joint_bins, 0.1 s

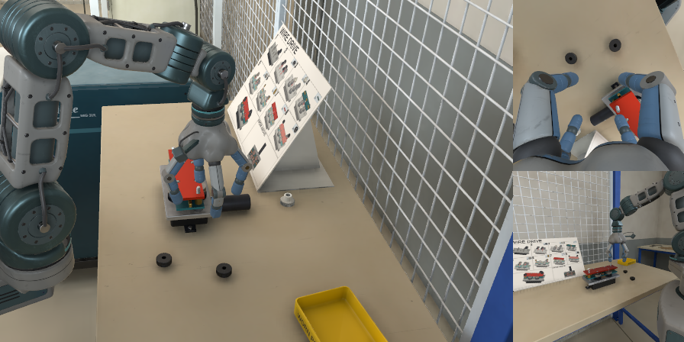R joints 66 -73 6 112 1 62 -70, 459 -114 133, 0 -1 -100, 23 97 -1, 97, tips 0 -58 158, 58 0 158, 0 58 158, -58 0 158. Torso joints 578. Base. Camera 24 -908 773, 48 69 -54, 84 -54 6

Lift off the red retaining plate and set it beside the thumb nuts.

122 126 128 128 130 128 147 156 128 128 128 128 128 128 128 128 128 128 128 128 128 128 128 128
